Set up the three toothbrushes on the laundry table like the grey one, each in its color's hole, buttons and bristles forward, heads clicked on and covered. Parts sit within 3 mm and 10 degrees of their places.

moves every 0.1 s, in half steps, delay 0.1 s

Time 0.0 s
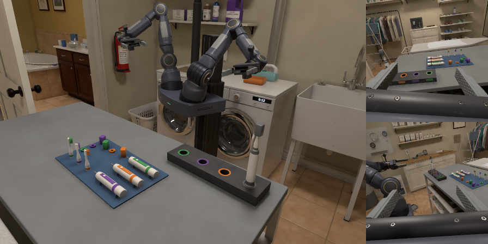C523 R433542627551507414414508449110e461493703 L559555515435507424426521564110e575514625

hold
B504502498
B515507491
B530515483
B543521476
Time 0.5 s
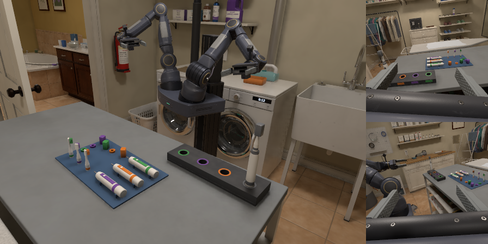C523 R431541627550507414413508451110e460493702 L555555512434506425427521565110e573514622

B549523473
B551523472
B545521476
B533516482
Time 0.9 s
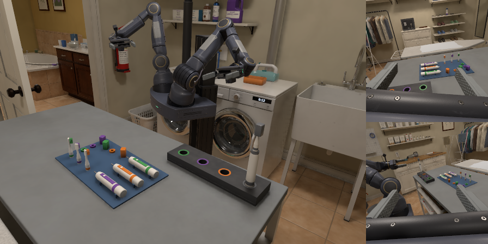C523 R416542614543507410410508457110e452493689 L531555491429507430433521571110e559514602

B519509489
hold
hold
hold
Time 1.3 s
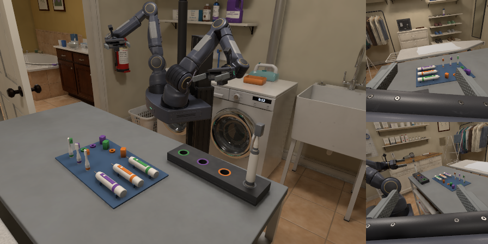C523 R411542611541507409409508460110e448493683 L523555485427507432434521573110e551514592

hold
hold
hold
hold
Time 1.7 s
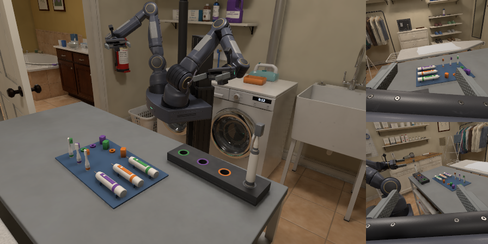C523 R411542611541507409409508460110e448493683 L523555485427507432434521573110e552514592

hold
L500500498
L501498494500498498500
L502498484499496494500
L505496471499492488500
L508494457498490482500
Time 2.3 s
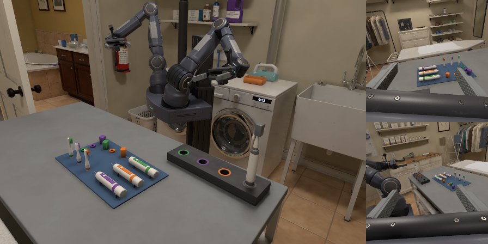C523 R411542611541507409409508460110e448493683 L523555484428508431434522572110e551513591

L509490447496488478500
L508488437495484474500
L509484429495482472500
L506478421495480468500
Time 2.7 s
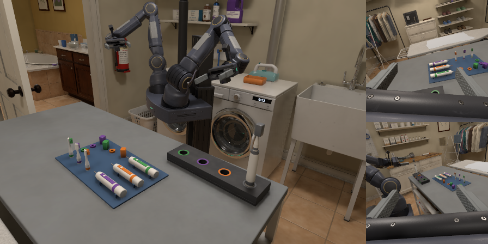C523 R411542611541507409409508460110e448493683 L525553473436516425432533565110e550509586

L503472413492480465500
L496468408490478463500
L490462403490476461500e466466443
L482458401490476461500e459466438
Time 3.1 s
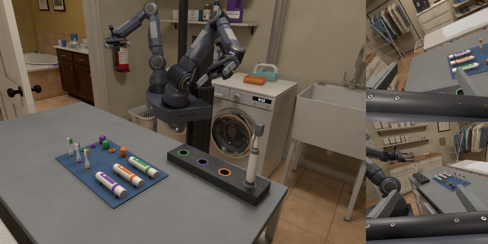C523 R411542611541507409409508460110e448493683 L526548456452526416434553554110e545503577

L469452399488476459500e453466435
L456450402488476459500
L442452409490476461500
L431456417490476463500
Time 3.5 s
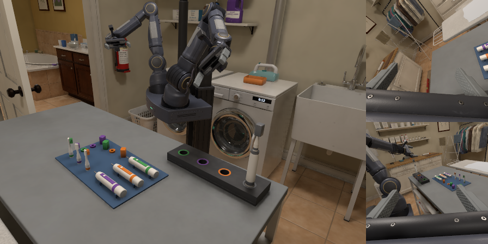C523 R411542611541507409409508460110e448493683 L520539435475530408445573539110e535496563

L416460424492476465500e442484428
L405468436494476466500e436488426
L398478448497474472500
L393486459498472482500
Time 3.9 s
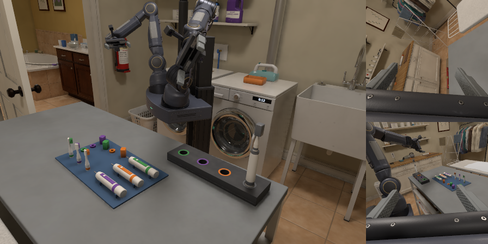C523 R411542611541507409409508460110e448493683 L504532419498529404460587528110e523492548

L390498467501468494500
L399512472503464508500
L407524475502458524500e402522424
L419536476502454540500e408532425
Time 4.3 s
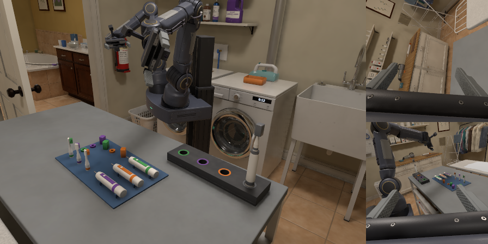C523 R411542611541507409409508460110e448493683 L482531412520530407460589520110e505493533

L435546479499450552500e414540430
L444552480494450559500e417544436
L446562482492448561500e423550440
L450570487492446561500e430556441
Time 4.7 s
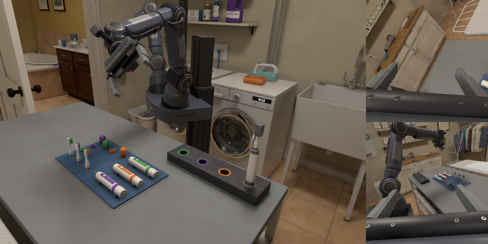C523 R411542611541507409409508460110e448493683 L466540407539540417428570500110e487501519

L449578493494446559500
L454578501495450553500
L456580505497454549500
L459580510499454544500
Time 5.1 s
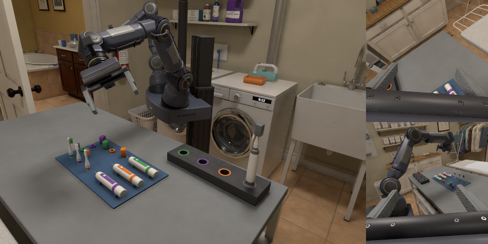C523 R411542611541507409409508460110e448493683 L456556405548555431412536467110e473512508

L463576514500458538500
L465570516502462534500
L472562517501466528500
L476554517502470524500
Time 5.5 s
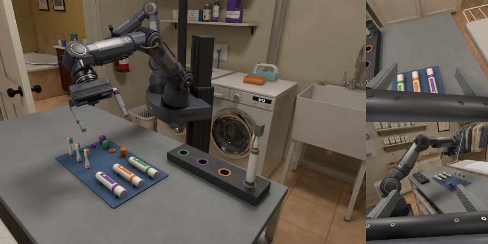C523 R411542611541507409409508460110e448493683 L448572407549569446420511442110e465524501

L481544514502476518500
L485534512501480514500
L491522511501486510500
L495512509501492506500
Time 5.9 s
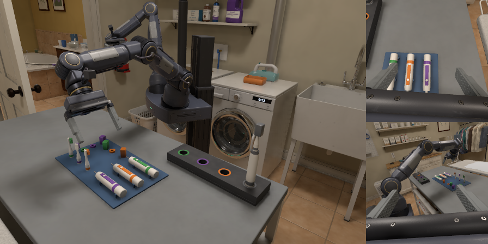C523 R411542611541507409409508460110e448493683 L443582409548576456431502427110e462532498

hold
hold
hold
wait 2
L502496504
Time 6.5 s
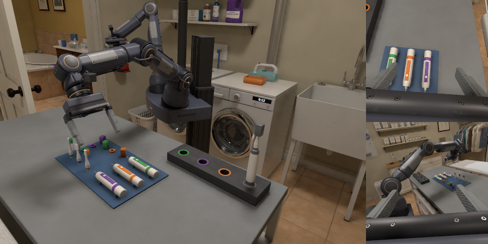C523 R411542611541507409409508460110e448493683 L442584410548577458434500425110e461533497

hold
hold
L502496502
hold
L502500502500500502460
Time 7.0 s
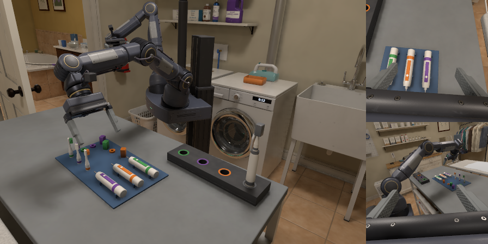C523 R411542611541507409409508460110e448493683 L442583410548577458434500425110e461532498

L504518500500500502460
L508538497500500500460
L509564493
L511582489500500500460
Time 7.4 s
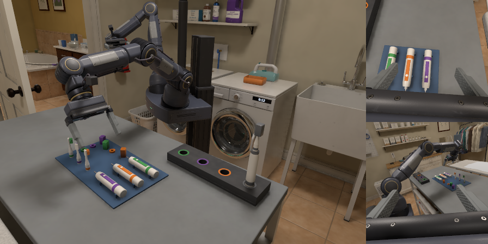C523 R411542611541507409409508460110e448493683 L443587410547578458434500425102e462533497

L511596487500500500460
L513596487500500500471
L511592489
L513584489
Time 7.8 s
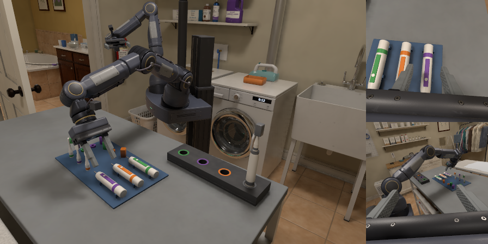C523 R411542611541507409409508460110e448493683 L445606407548577458434500425045e461541493

L509562491
L508542495
L502520500
L502504502
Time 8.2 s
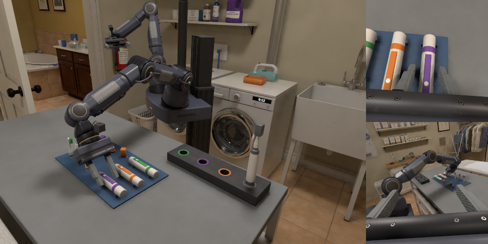C523 R411542611541507409409508460110e448493683 L447620405548578459434501425044e461549490

hold
hold
L500498502500500500460
L500498502500500500460
L500498502500500500460
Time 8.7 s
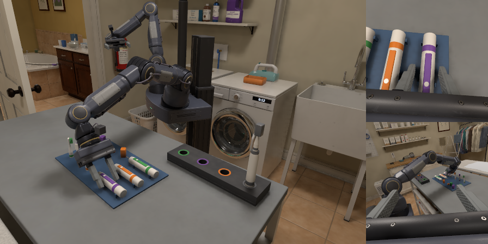C523 R411542611541507409409508460110e448493683 L447621405548578458434501425044e461549490

hold
L502498502498500500463
hold
L502498502500500500500
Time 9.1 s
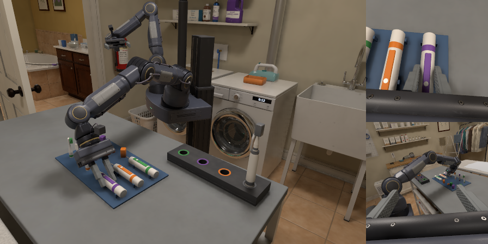C523 R411542611541507409409508460110e448493683 L447621405548577458434500425026e461549490

hold
hold
hold
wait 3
Le514504495
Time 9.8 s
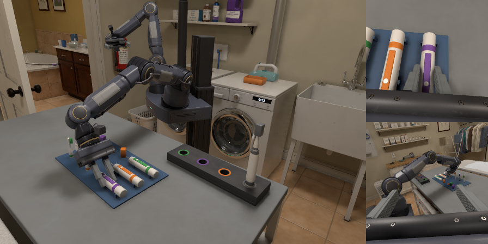C523 R411542611541507409409508460110e448493683 L447621404547577458434500425026e461549490

Le527510485
Le530514483
Le529516485
Le525516487
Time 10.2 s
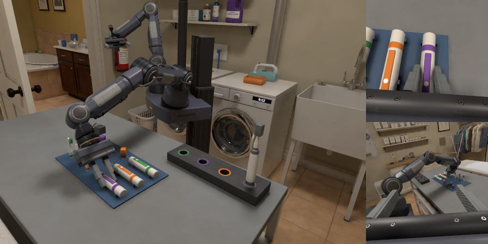C523 R411542611541507409409508460110e448493683 L447621405547577458434500425026e465551488

Le523518488
Le525522487
Le523524488
Le521524490
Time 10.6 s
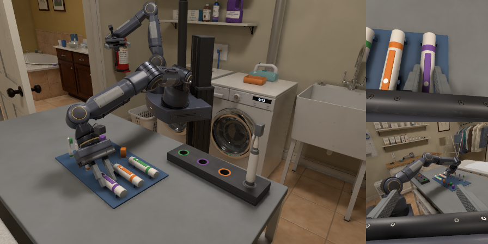C523 R411542611541507409409508460110e448493683 L447621405547577458434500425026e470554485

Le519526490
Le521532490
Le517534490
Le515532492
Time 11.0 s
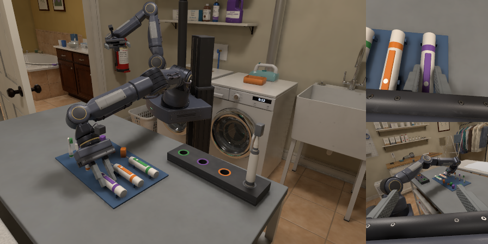C523 R411542611541507409409508460110e448493683 L447621405547577458434500425026e474559483

Le514534495
Le513534493
Le510536495
Le510542495
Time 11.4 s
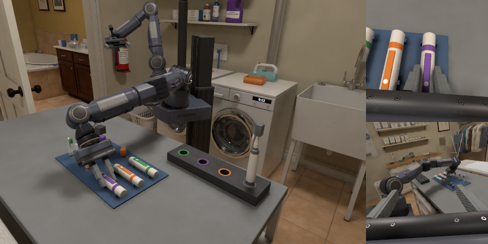C523 R411542611541507409409508460110e448493683 L447621404547577458434500425026e477565481

L500488504e510536497
L502466504e510536495
L510444503497496506500e528508495
L523426508486490520500e565466489
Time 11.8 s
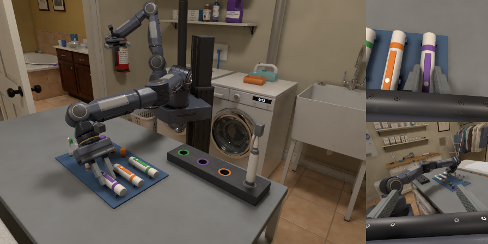C523 R411542611541507409409508460110e448493683 L447619405547578459434501425026e478570480

L540422516480482536500e609456487
L561432522475474549500
L571444527476470555500
L580458530476468559500
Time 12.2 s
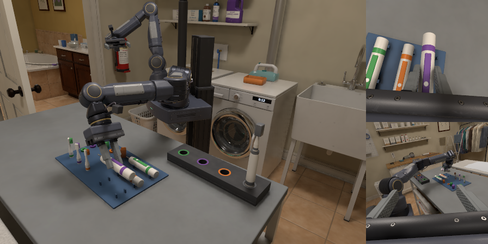C523 R411542611541507409409508460110e448493683 L454605407535581453445477420026e498563479

L584466533480468562500
L586472535484468562500e645522543
L588476535489468564500
L588480535492468563500
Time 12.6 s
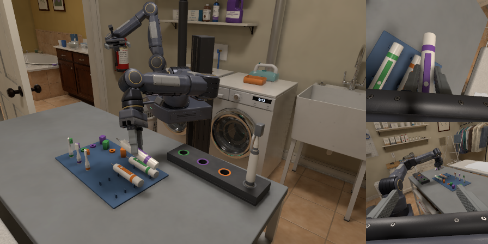C523 R411542611541507409409508460110e448493683 L470597413511583446479449417026e529562485

L588484535494468563500
L588484537499468564500
L588484535503470564500
L590484535507472566500e573578583
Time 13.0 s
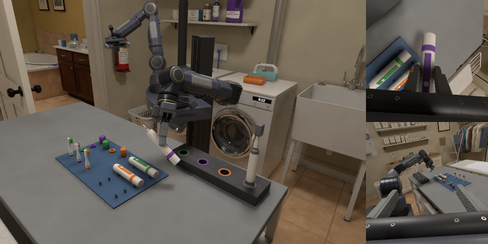C523 R411542611541507409409508460110e448493683 L488594420487580442523445419026e554573499

L588488535509474563500e559582584
L588492537513474563500e547578584
L588494537517476563500e534570577
L578500534518480556500e519564562
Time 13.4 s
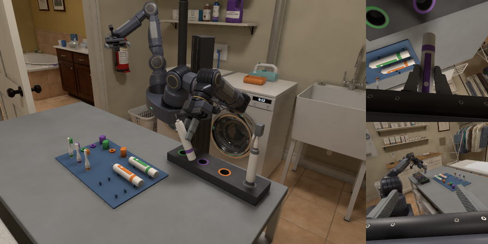C523 R411542611541507409409508460110e448493683 L507592427463572442559470425026e567589517

L567506527517484545500e507558548
L552512521511490527500e499546532
L534514515505496512500e496532517
L519510510e497518508
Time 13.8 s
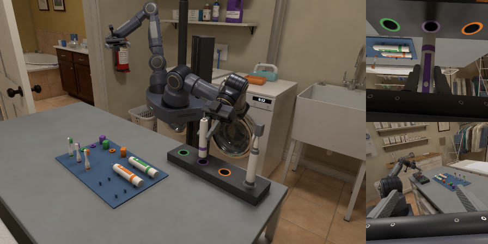C523 R411542611541507409409508460110e448493683 L521593433447564444572499431026e569600527

L504502504
hold
hold
hold
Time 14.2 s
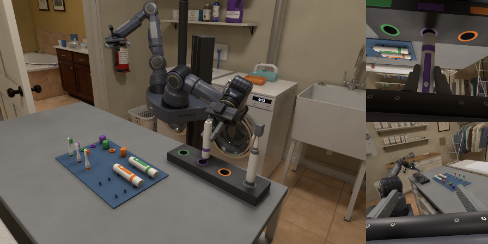C523 R411542611541507409409508460110e448493683 L523594434447563444573501431026e569603528

hold
L498498500
L496498500
hold
hold
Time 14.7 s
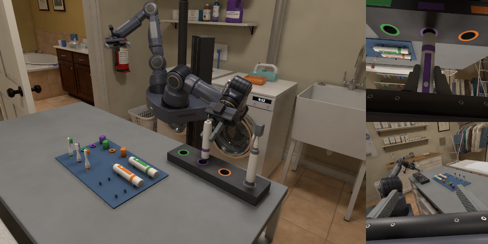C523 R411542611541507409409508460110e448493683 L523594433447563444573500431026e569603528

hold
L496500498500502500500
L491502493
L491506493498502498500
L493506495
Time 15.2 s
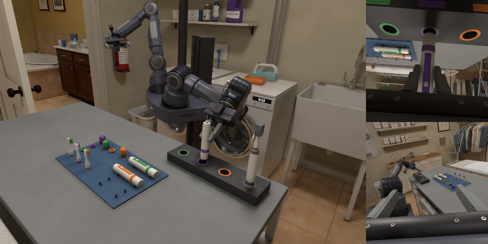C523 R411542611541507409409508460110e448493683 L521595432446564445572500431026e568603527

L496510498
L496512500
L498520502
L500526502
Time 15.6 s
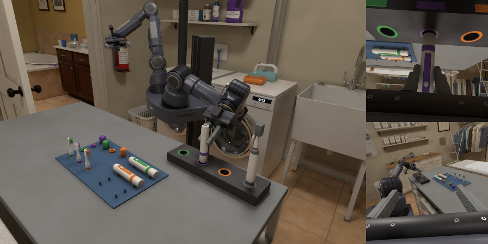C523 R411542611541507409409508460110e448493683 L521597432446563444572499430026e568604527

L500530502
L500528502
L500516502
hold
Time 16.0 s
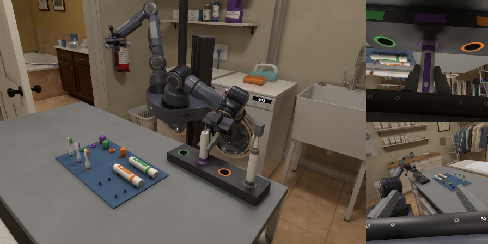C523 R411542611541507409409508460110e448493683 L521604432446563444572499430026e567607529

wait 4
L502498502
hold
hold
L500498502500500500516
hold
hold
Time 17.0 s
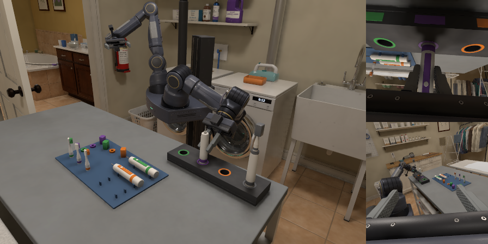C523 R411542611541507409409508460110e448493683 L521604432446563444572500430026e567608529

hold
L500498502
hold
hold
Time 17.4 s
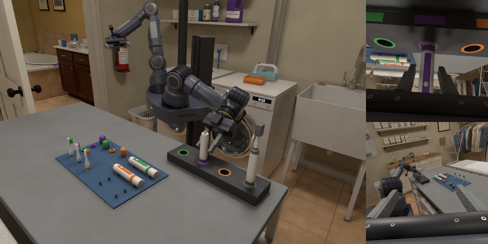C523 R411542611541507409409508460110e448493683 L521604432446563444572500430042e567608529

hold
L514482515e502498504
L527462529500502496503e505496506
L530430537494506483500e510478497
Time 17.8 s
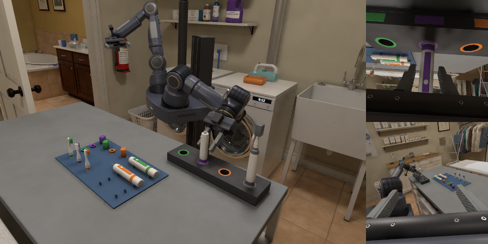C523 R411542611541507409409508460110e448493683 L523602433446563444572500430042e567608530

L519406532489510467500e514448480
L496388517483518450500e518408462
L472390501481522438500e510380445
L434420485483526433500
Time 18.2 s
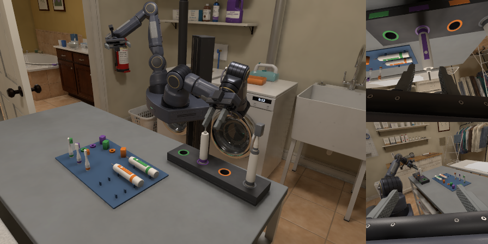C523 R411542611541507409409508460110e448493683 L525583438459571443562475425045e570598526

L407456472487528431500
L392500465491530433500
L388526465495532430500
L392548467499532432500
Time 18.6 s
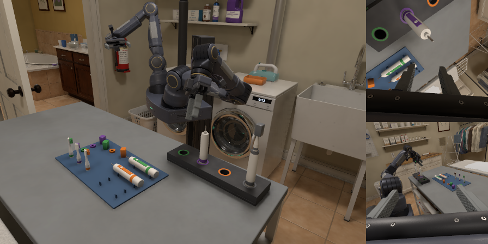C523 R411542611541507409409508460110e448493683 L506577432484580443526447419045e565575511

L398556468503532433500e409450417
L398560470507534435500
L396562471511534434500
L403564472515532436500
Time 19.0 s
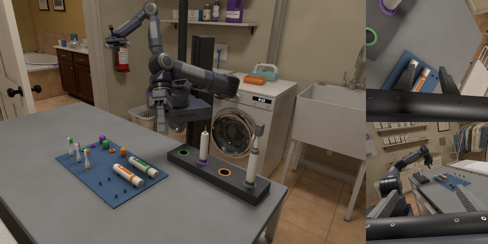C523 R411542611541507409409508460110e448493683 L485588425511583446480449417045e547564494

L403568472522534437500
L407574474526534439500e348510447
L415576477526530443500e349528461
L432584483523524453500
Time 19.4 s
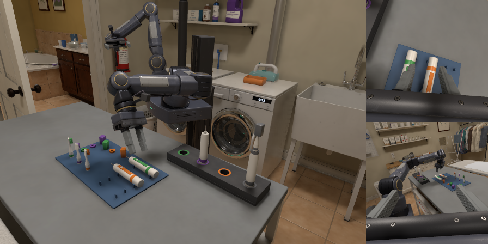C523 R411542611541507409409508460110e448493683 L466603419536581453444479420045e519560482

L453586489519518468500
L479574496510510483500
L494552501
L502528502
